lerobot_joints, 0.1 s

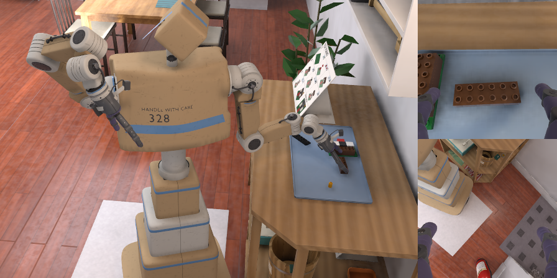R joints 150 28 -114 81 -84 63 122, 370 -194 1287, 2 40 -92, 91 36 18, 126, tips 0 -74 146, 0 74 147. L joints -3 2 98 104 -40 -59 110, 66 726 826, 21 66 -73, 96 -29 1, 124, tips 0 71 146, 0 -70 147. Torso joints 527. Base. Camera 1528 -253 2058, -80 21 -57, 24 97 2
{"right_j1.pos": 149.7, "right_j2.pos": 28.1, "right_j3.pos": -114.1, "right_j4.pos": 80.6, "right_j5.pos": -83.8, "right_j6.pos": 62.7, "right_j7.pos": 122.1, "right_grip.pos": 100, "right_thumb_x.pos": 0.0, "right_thumb_y.pos": -74.4, "right_thumb_z.pos": 146.1, "right_index_x.pos": 0.0, "right_index_y.pos": 73.6, "right_index_z.pos": 146.7, "left_j1.pos": -2.5, "left_j2.pos": 1.7, "left_j3.pos": 97.9, "left_j4.pos": 104.2, "left_j5.pos": -40.3, "left_j6.pos": -58.8, "left_j7.pos": 109.6, "left_grip.pos": 99, "left_thumb_x.pos": 0.0, "left_thumb_y.pos": 70.8, "left_thumb_z.pos": 146.2, "left_index_x.pos": 0.0, "left_index_y.pos": -70.2, "left_index_z.pos": 146.6, "t1.pos": 527.5, "forward.pos": 0.0, "left.pos": 0.0, "turn_left.pos": 0.0}

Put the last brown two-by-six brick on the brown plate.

{"right_j1.pos": 149.7, "right_j2.pos": 28.0, "right_j3.pos": -114.1, "right_j4.pos": 80.6, "right_j5.pos": -83.8, "right_j6.pos": 62.7, "right_j7.pos": 122.1, "right_grip.pos": 100, "right_thumb_x.pos": 0.0, "right_thumb_y.pos": -74.4, "right_thumb_z.pos": 146.1, "right_index_x.pos": 0.0, "right_index_y.pos": 73.6, "right_index_z.pos": 146.8, "left_j1.pos": -2.6, "left_j2.pos": 1.7, "left_j3.pos": 98.0, "left_j4.pos": 104.2, "left_j5.pos": -40.4, "left_j6.pos": -58.7, "left_j7.pos": 109.7, "left_grip.pos": 92, "left_thumb_x.pos": 0.0, "left_thumb_y.pos": 64.8, "left_thumb_z.pos": 146.2, "left_index_x.pos": 0.0, "left_index_y.pos": -64.2, "left_index_z.pos": 146.6, "t1.pos": 527.5, "forward.pos": 0.0, "left.pos": 0.0, "turn_left.pos": 0.0}
